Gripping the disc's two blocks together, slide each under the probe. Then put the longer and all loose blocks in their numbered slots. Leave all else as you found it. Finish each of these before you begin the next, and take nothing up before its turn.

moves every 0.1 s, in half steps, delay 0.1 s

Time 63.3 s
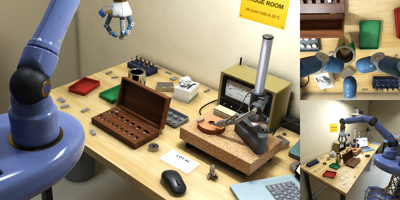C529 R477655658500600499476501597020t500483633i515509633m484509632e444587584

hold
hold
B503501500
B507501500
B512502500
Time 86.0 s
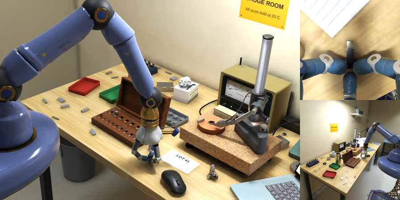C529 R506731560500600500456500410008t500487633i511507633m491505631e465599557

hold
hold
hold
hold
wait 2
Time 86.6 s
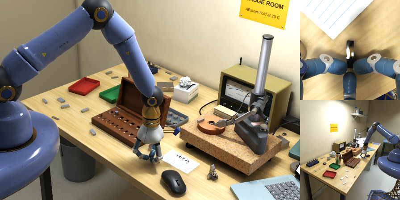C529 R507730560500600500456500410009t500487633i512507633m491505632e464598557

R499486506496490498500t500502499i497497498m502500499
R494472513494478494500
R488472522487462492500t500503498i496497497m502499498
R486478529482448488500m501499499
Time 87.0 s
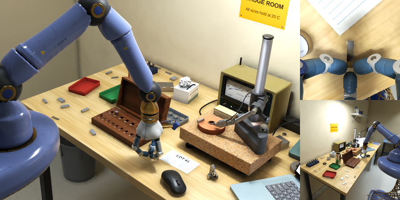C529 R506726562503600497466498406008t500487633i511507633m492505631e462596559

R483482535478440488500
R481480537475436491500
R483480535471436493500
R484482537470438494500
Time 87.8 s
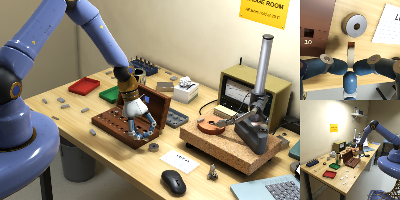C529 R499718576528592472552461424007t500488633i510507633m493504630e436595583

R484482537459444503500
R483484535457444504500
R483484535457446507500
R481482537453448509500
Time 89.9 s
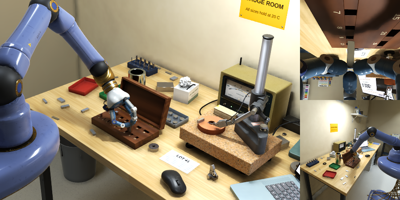C529 R491717594552568448585465539007t500488633i511507633m493504630e417610600

R501504497506498508500
R500502500
R500502500
R502504499
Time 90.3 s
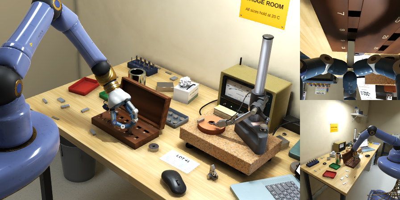C529 R491718594549572451586468539007t500488633i511507633m493504630e420608598

R505504497
R507504493
R507504493
R506502494
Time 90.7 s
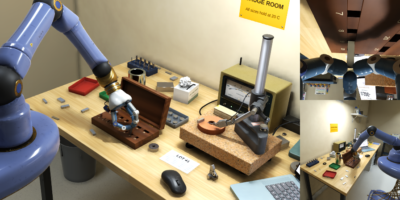C529 R492719593549572451586468539007t500488633i511507633m493504630e421608598

hold
hold
hold
R498500501496500498500
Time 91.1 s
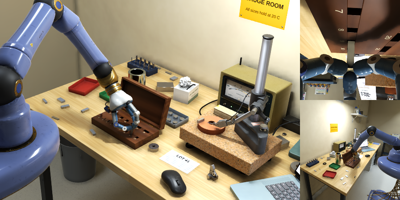C529 R492719593549572451586468539007t500488633i511507633m493504630e421609598

R497500502494500494500
R497500502493500493500
R498500501493500493500
hold
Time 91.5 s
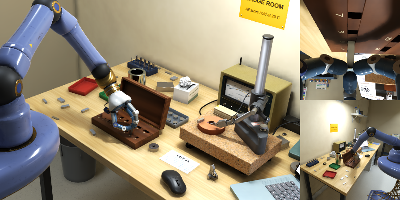C529 R492719593551568448585467541007t500488633i511507633m493504630e419611599

hold
R500500500499498498500
hold
R500498500500500500500
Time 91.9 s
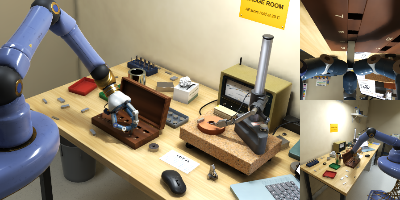C529 R492719593553566447584466542007t500488633i511507633m493504630e418612600

hold
hold
R500500500500496500500
R500500500500492500500
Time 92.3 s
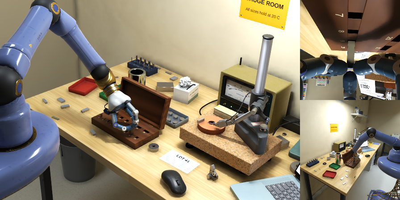C529 R492719593553566447584466542007t500488633i511507633m493504630e418612600

R500500500500492500500
R500502500
R498504501
R495504503
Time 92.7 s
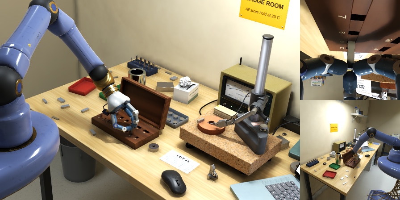C529 R492719593555566449582466545007t500488633i511507633m493504630e417612600

R494504506501500502500
R496502505502500503500
R498502501505500504500
R498504501505500504500
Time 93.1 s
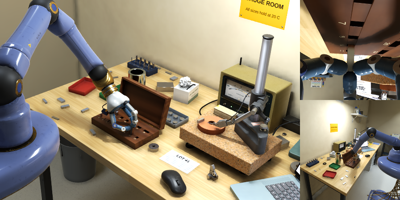C529 R491720594554568450583467545007t500488632i510508633m493504630e417612600

R497506502503500505500
R498508504503500505500t500502499i499496498m501500500
Rt500499501i500501501m502499499
R498504501t500497501i502504502m503498498
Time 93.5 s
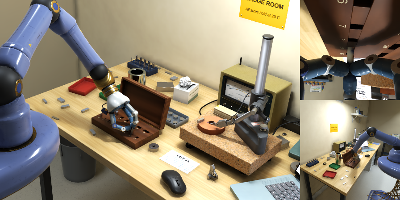C529 R491721594552571452584468544006t500490631i509504631m488507633e418611599

Rt500497501i503504502m503498498
Rt500497501i503503501m502499498
Rt500497500i503502500m501500498
Rt500497500i503502500
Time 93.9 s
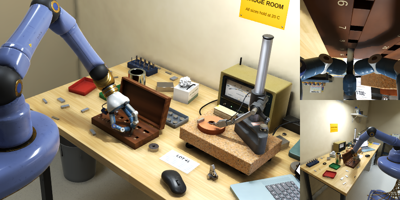C529 R491721594552571452584468544013t500486633i512508633m487507633e418611599

Rm502499498
Rm502499497
hold
Rm502499498
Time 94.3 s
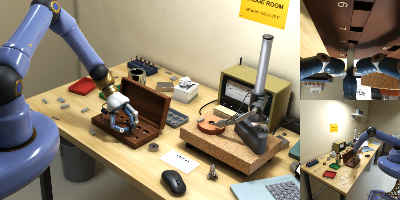C529 R491721594552571452584468544016t500484633i514510633m487507631e418611599

hold
Rm502499499
hold
R498500501
R498500504
R496500505m503499500
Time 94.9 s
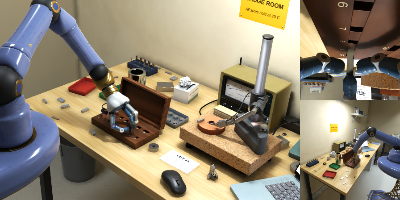C529 R490721594552571452584468544016t500484633i515510633m488507630e418611599

R498502504
R498502504m503498500
R495504503
hold
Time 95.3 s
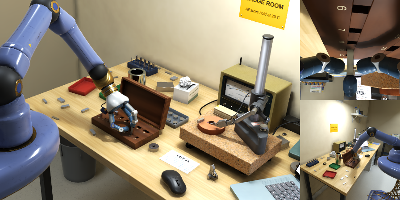C529 R490721595552571452584468544017t500484633i515510633m487508631e418611599

Rm504497498
Rm505497498
hold
Rm506497497
R499504503
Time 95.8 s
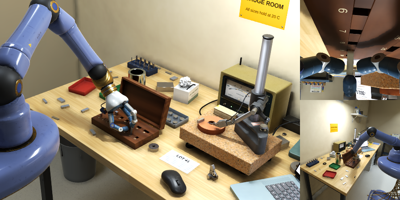C529 R489721595552571452584468544017t500484633i515510633m487507632e418611600

R498504504
R496506505
R496506505
R496506505
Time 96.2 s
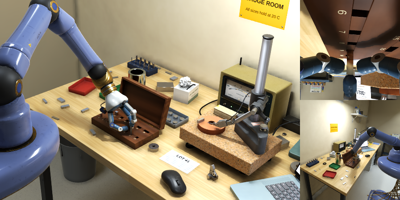C529 R489721596552571452584468544016t500484633i515510633m488507630e418611600

R497508502m505497499
R498508501
hold
Rm501500503
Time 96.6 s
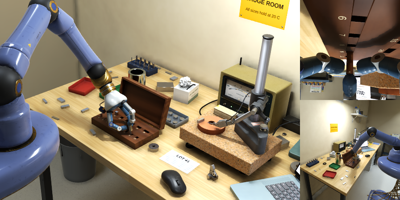C529 R488721597552571452584468544013t500484633i515510633m491505627e417611600

Rm497502504
Ri500499499m495503503
Rm494503502
hold
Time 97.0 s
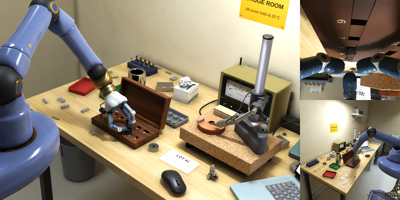C529 R488722597552571452584468544014t500484633i514510633m490506631e417612600

R499498498m497502501
Rm499501501
hold
hold
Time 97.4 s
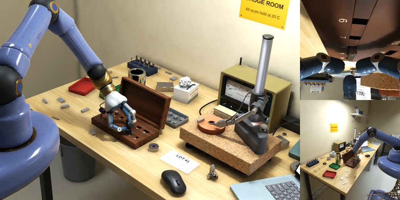C529 R488721596552571452584468544017t500484633i514509632m486508632e417611600

R500484500509502506500t500499500i501500500m499501500
R502466499517502515500
R503462498528504527500
R505466497537506538500
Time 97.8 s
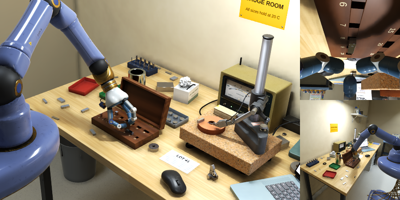C529 R488717597546578458587471540019t500483633i515509632m485509633e420605597

R508466494546508544500
R508466494548508547500
R509472496544506545500
R508484497538506539500
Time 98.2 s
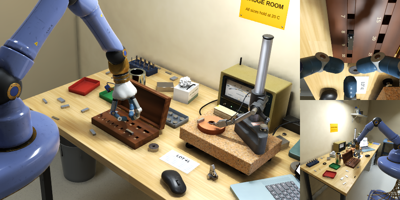C529 R488711597516597485595489529019t500483633i515509632m485509633e439588575

R506506498528504527500
R504524499513502513500
R501522502
hold
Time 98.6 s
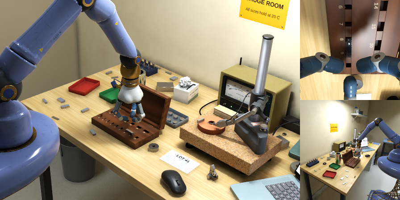C529 R489713597501600500597499526019t500483633i515509632m485509633e452587561

R499500498501500502500
hold
hold
R504520492500504500500
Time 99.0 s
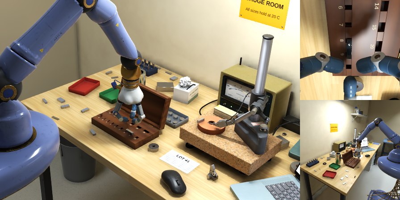C529 R489714597500600500597500526019t500483633i515509632m485509633e453588561

R510538486500506500500
R513542487500508500500
R510540486500508500500
R505534489
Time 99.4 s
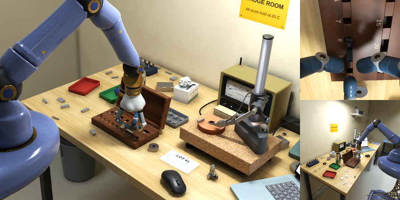C529 R491721594500600500598500521019t500483633i515509632m485509633e456592562

R504526495
R502522499
R500520500
hold
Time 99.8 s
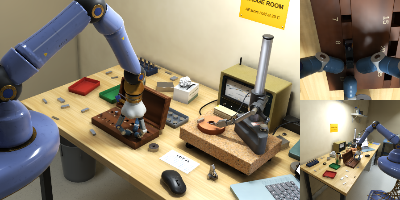C529 R491727593500600500598500520019t500483633i515509632m485509633e459596563

hold
R500500500t500502500i498499500m502499500
R503498501t500505500i496498500m504498500
hold
R500498500t500504500i496498500m504497500
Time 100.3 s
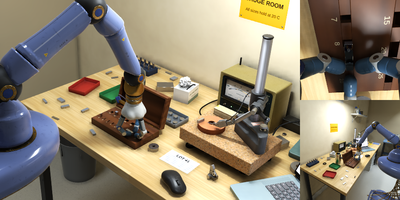C529 R492727594500600500598500520013t500486632i513508632m487508632e459597564

Rt500503500i496498500m504497500
Rt500500499i499499499m501499499
hold
Ri500498498
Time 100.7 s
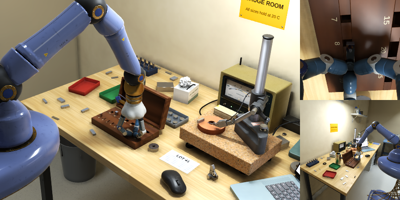C529 R492727594500600500598500520009t500487632i511507633m490505632e459597564

Rt500502500i498498499m501500500
hold
hold
Rt500502499i498497499
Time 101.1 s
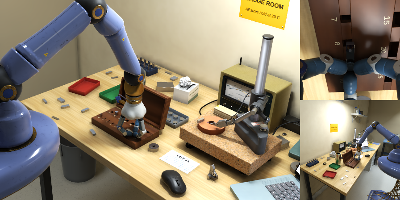C529 R492727594500600500598500520008t500488633i511507633m491506631e459597564

R500498500
R498494501
R497488502500498500500m499500500
R496486505t500501499i499498498
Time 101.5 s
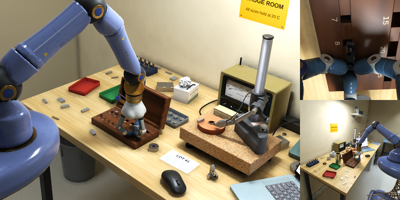C529 R491726594500600500598500520008t500488633i511507633m491506631e459596563

R494488506
R494488506
R494488506i499498499
R496492505
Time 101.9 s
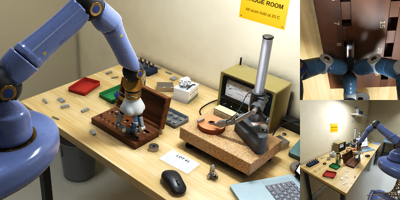C529 R490724595500600500598500521009t500487633i511507632m490506632e457594563

hold
hold
hold
hold
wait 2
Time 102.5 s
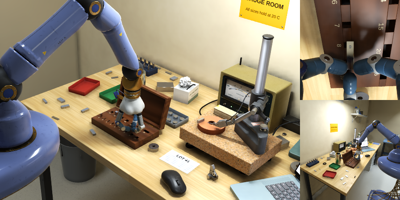C529 R490723595500600500598500521009t500487633i511507632m490506632e457594564

R500478500497500495500t500503498i498497498m501499499
R498454501492500491500i497497498m502499499e465468509
R496438501481498482500e437462528
R498432501471498474500
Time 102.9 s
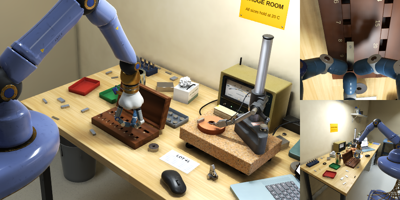C529 R490717595505600496598496521008t500488633i511507632m491505631e453590564

R495444503465498468500i498496498
R497462502461498463500
R498482504461498463500
R498496504461498463500
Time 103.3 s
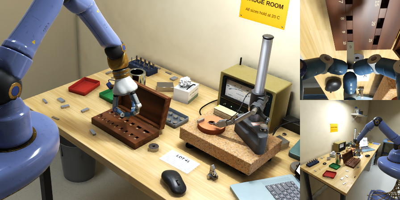C529 R490706595528592472594479526007t500488633i511507632m492505631e435586577

R499508503461498463500
R498516501463498467500
R498522501470498472500
R498526501477498477500
